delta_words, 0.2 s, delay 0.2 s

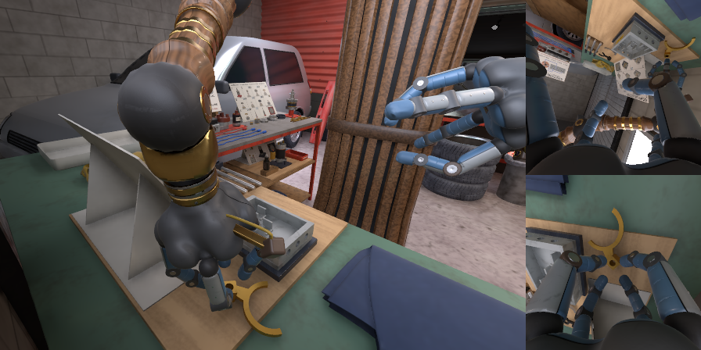R -54 315 288, 13 97 19, -98 16 -15, 40, tips 0 -30 179, 30 0 179, 0 30 179, -29 0 179. L 235 101 394, -75 51 43, 21 79 -57, 46, tips 0 36 178, 146 0 158, 0 -29 178, -146 0 158. Base. Camera 395, 1 42 91, 100 -3 0

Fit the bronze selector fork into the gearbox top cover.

R left 4 up 3 ccw 4 tipright 4 close 1t500500501i500500500m500500500r500500500 L right 0 close 5t500495500i500500499m500502500r500500499 B500500500
